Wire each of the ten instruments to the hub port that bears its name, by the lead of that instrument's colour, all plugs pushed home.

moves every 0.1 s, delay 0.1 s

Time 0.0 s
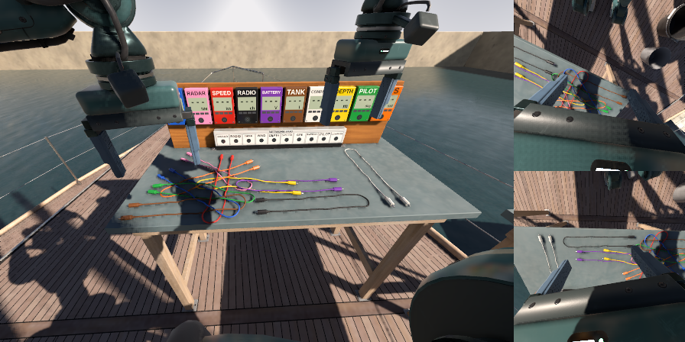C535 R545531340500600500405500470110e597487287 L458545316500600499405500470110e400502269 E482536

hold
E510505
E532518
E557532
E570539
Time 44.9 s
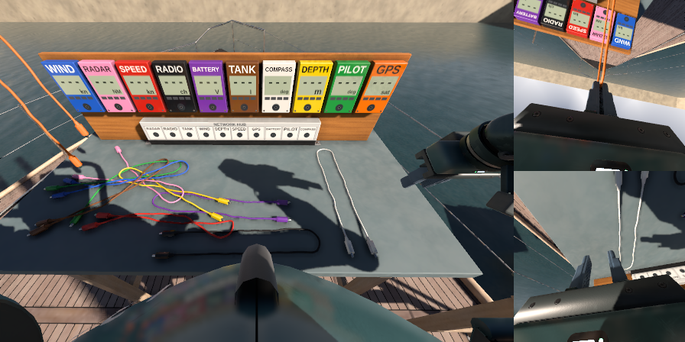C545 R581573315500594535400500500031e633535243 L384483340499553585400500499003e368515252 E500546

hold
hold
hold
hold
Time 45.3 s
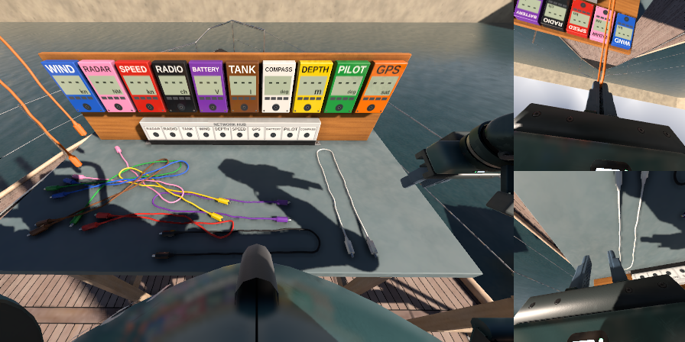C545 R581573315500594535400500500031e633535243 L384483340499553585400500499003e368515252 E500546

hold
hold
hold
hold
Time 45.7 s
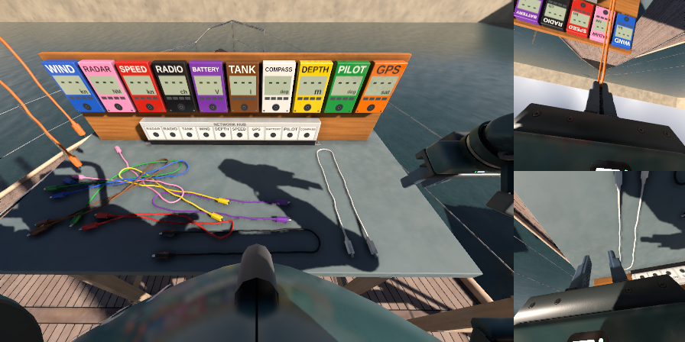C545 R581573315500594535400500500031e633535243 L384483340499553585400500499003e368515252 E500546

hold
hold
hold
hold
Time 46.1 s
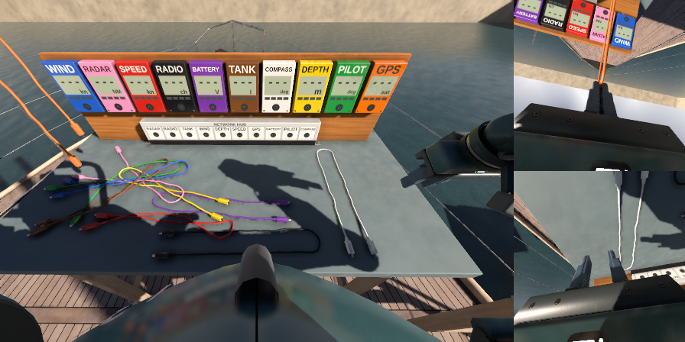C545 R581573315500594535400500500031e633535243 L384483340499553585400500499003e368515252 E500546

hold
hold
hold
hold
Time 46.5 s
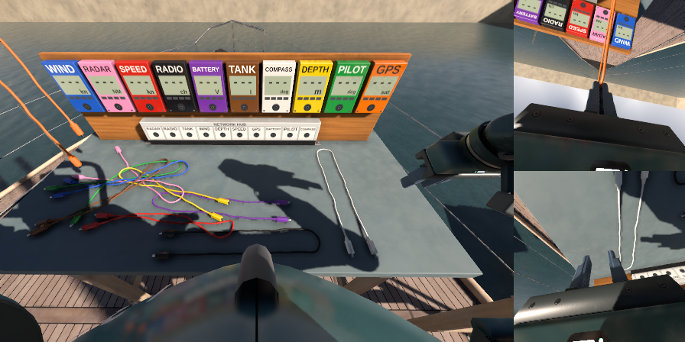C545 R581573315500594535400500500031e633535243 L384483340499553585400500499003e368515252 E500546

hold
hold
hold
hold
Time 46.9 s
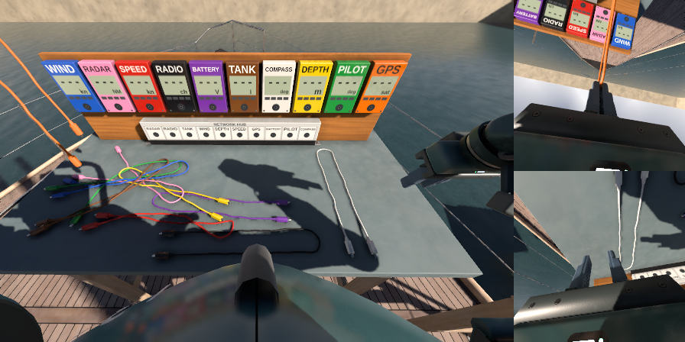C545 R581573315500594535400500500031e633535243 L384483340499553585400500499003e368515252 E500546

L503501500
L507501501
L513502501
L518502502
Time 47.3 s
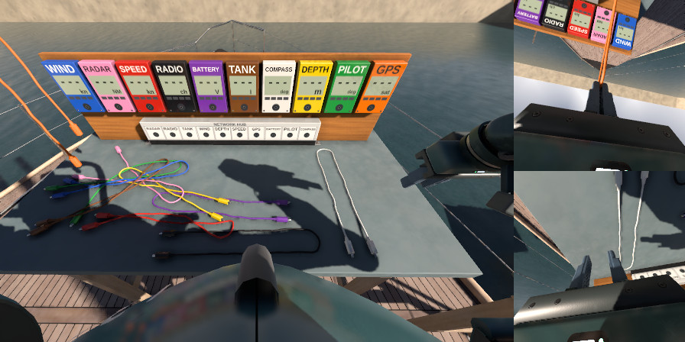C545 R581573315500594535400500500031e633535243 L386484340499553585400500499003e369515252 E500546

L525503502
L531504503
L539505504
L546505504e506488508
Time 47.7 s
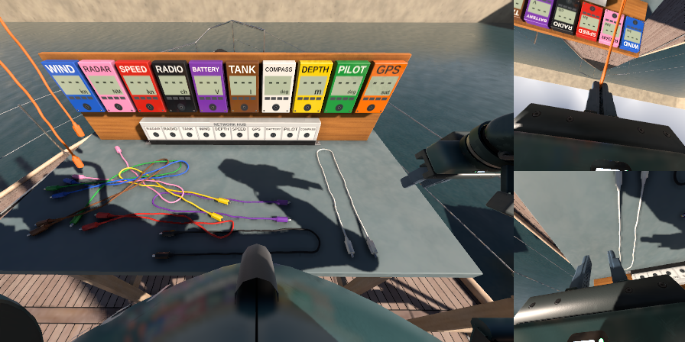C545 R581573315500594535400500500031e633535243 L399485341499553585400500499003e370513254 E500546

L553506505501500500500e509484512
L559507505e512481515
L563509506
L566509506
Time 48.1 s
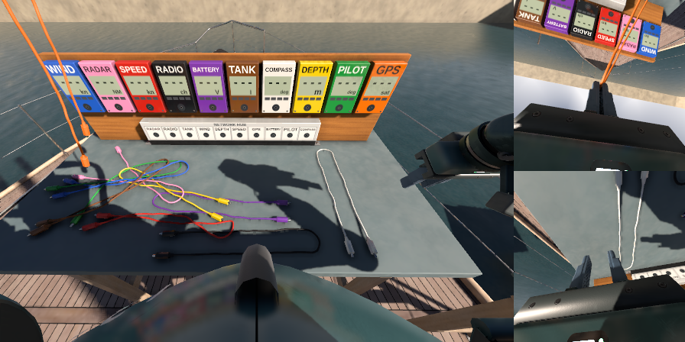C545 R581573315500594535400500500031e633535243 L422489343499552585400500499003e375505261 E500546

L567509506
L568508506501501500500
L568509506e535472526
L567509506
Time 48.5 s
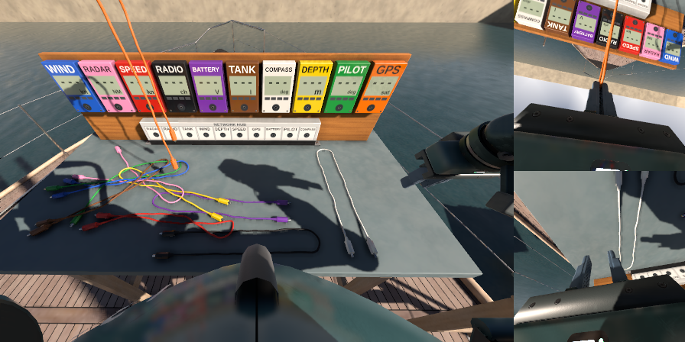C545 R581573315500594535400500500031e633535243 L454493346499552585400499499003e387494272 E500546

L567508506
L567509506
L567509506501500500500
L567509506
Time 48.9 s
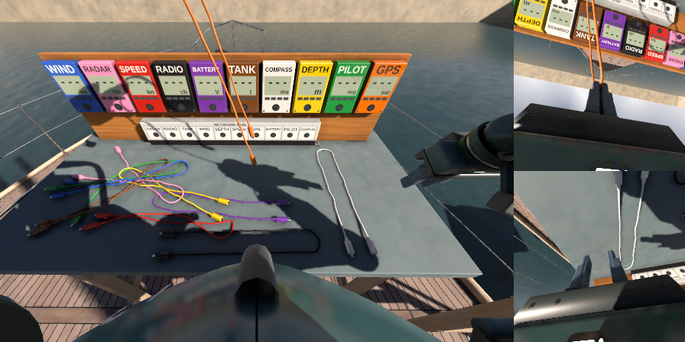C545 R581573315500594535400500500031e633535243 L478496348499552586400499499003e407485283 E500546

L567509506e559486517
L567508506501501499500
L565507505
L561508505
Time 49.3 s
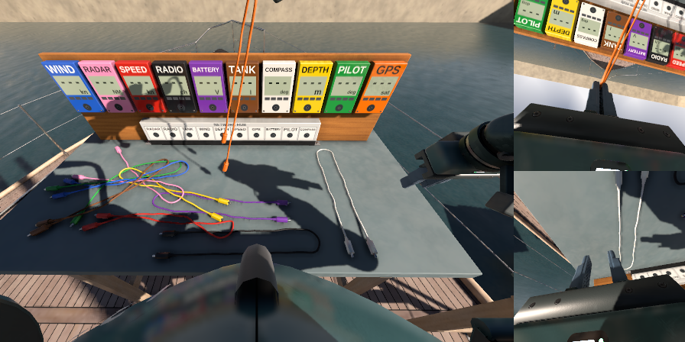C545 R581573315500594535400500500031e633535243 L506500351499551586400500499003e432481290 E500546

L555508505501500500500
L549507505
L542505504
L535504503
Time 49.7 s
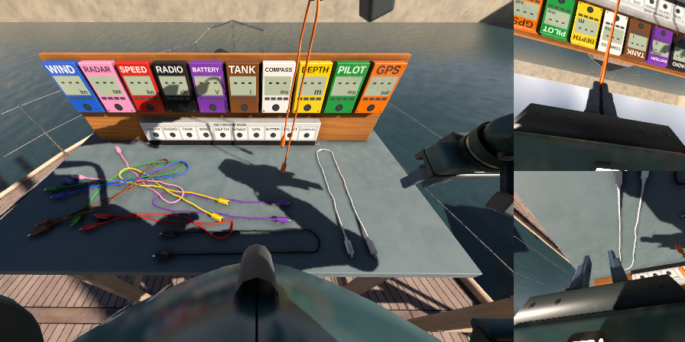C545 R581573315500594535400500500031e633535243 L527503353499551586400500499003e453483291 E500546

L528503502
L522502502
L515502501
L509502501
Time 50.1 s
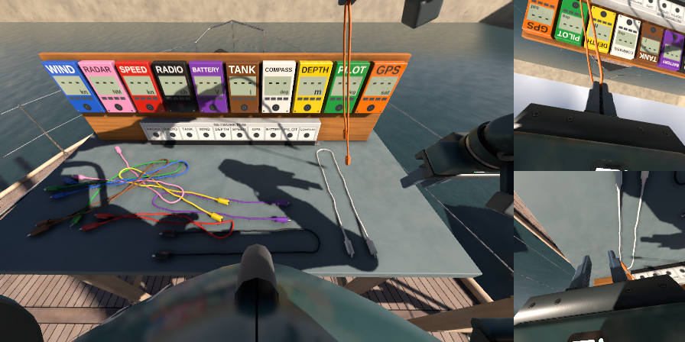C545 R581573315500594535400500500031e633535243 L536505354499551586400500499003e463485290 E500546

L502507500498500500500
L498513500496500500500
L496517500495500500500
L495518500494500500500
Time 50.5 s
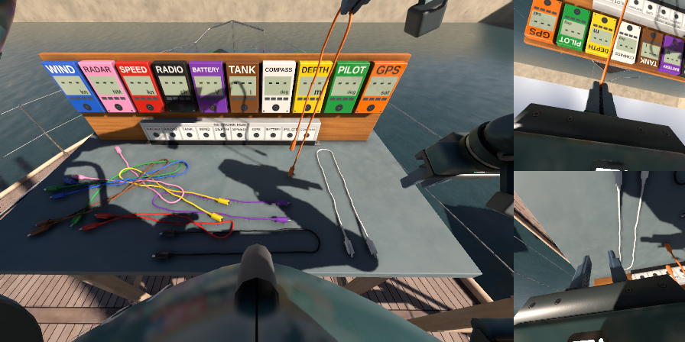C545 R581573315500594535400500500031e633535243 L537509354499554584400500499003e463487292 E500546

L495519500493500500500
L496519500493500500500
L496519500494500500500
L496519500494500500500
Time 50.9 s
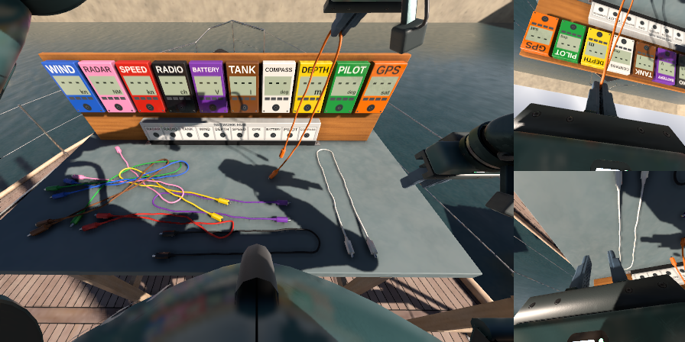C545 R581573315500594535400500500031e633535243 L535517354499562579400500499003e461490295 E500546

L496519500494500500500
L496519500493500500500
L496517500494500500500
L495516499494500500500
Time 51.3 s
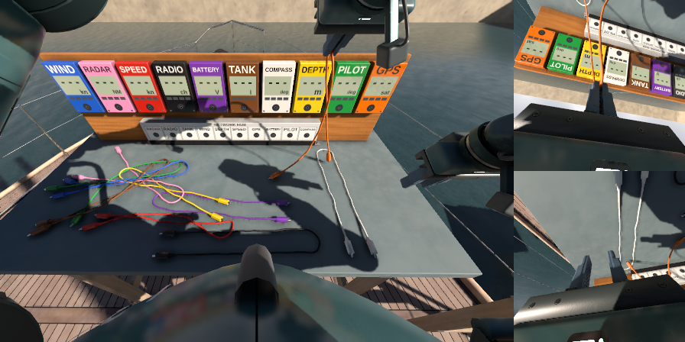C545 R581573315500594535400500500031e633535243 L533525354499569573400500499003e460492297 E500546

L489511499493500500500
L480507499491500500500
L464509499485500500500
L453512498481500500500
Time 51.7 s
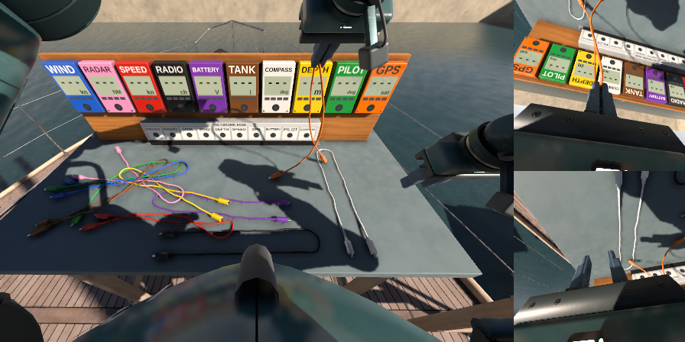C545 R581573315500594535400500500031e633535243 L525529353499578562400500499003e452494300 E500546

L465509498486500500500
L486504498
L500500499
hold
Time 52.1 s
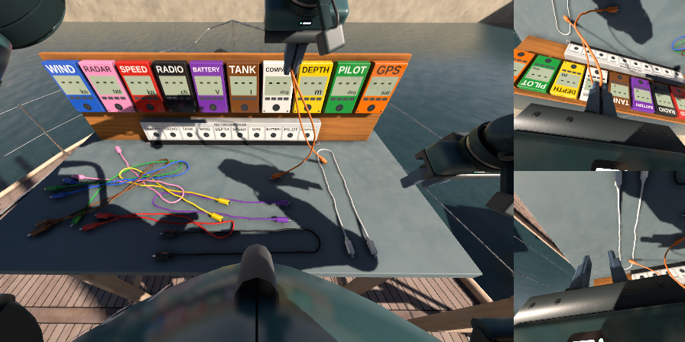C545 R581573315500594535400500500031e633535243 L516531352500585552400500500003e444496302 E500546

hold
hold
hold
L500499500
hold
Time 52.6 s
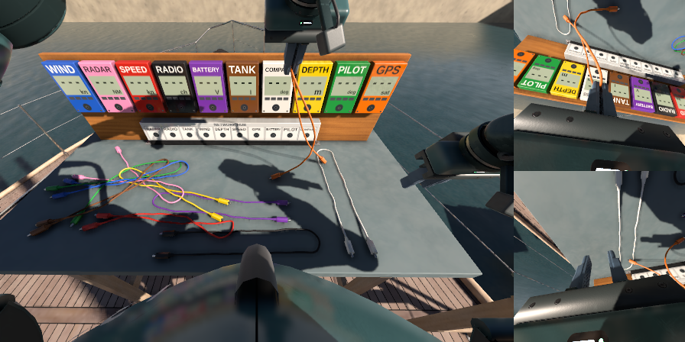C545 R581573315500594535400500500031e633535243 L516531352499585552400500499003e445496302 E500546

hold
hold
L476512499492500500500
L451525498485500500500
